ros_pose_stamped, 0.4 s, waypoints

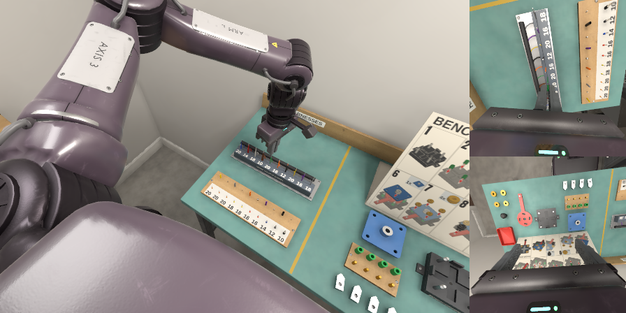R 482 -353 322, 0 0 -100, 0 100 0, 110. L 512 182 110, -1 0 -100, -97 25 1, 4. Base. Head 35 54. Camera 116 41 641, 47 33 -81, 57 -82 0
right_pose: {position: {x: 0.4821, y: -0.3533, z: 0.3218}, orientation: {x: 0.000, y: -1.000, z: -0.001, w: 0.001}}
right_gripper: {position: 0.1100}
left_pose: {position: {x: 0.5121, y: 0.1820, z: 0.1103}, orientation: {x: 0.613, y: -0.790, z: -0.002, w: 0.002}}
left_gripper: {position: 0.0038}
base: {forward: 0.0000, left: 0.0000, turn_left: 0.000}
head: {pan: 0.610, tilt: 0.949}

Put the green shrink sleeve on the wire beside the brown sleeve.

right_pose: {position: {x: 0.4824, y: -0.3530, z: 0.3218}, orientation: {x: 0.000, y: -1.000, z: 0.000, w: 0.001}}
left_pose: {position: {x: 0.5115, y: 0.1824, z: 0.1077}, orientation: {x: 0.613, y: -0.790, z: -0.001, w: 0.002}}
left_gripper: {position: 0.0004}
base: {forward: 0.0001, left: 0.0000, turn_left: 0.000}
head: {pan: 0.608, tilt: 0.949}
